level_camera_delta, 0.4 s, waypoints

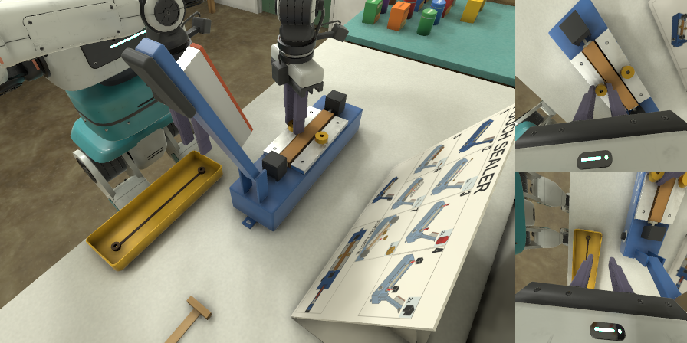R -149 431 463, 0 100 0, 79 0 -61, 38. L 53 485 568, 0 100 1, 40 0 -92, 28. Camera 1385, -5 75 66, 100 6 0

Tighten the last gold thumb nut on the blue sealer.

R500500500 L499500500500501500519
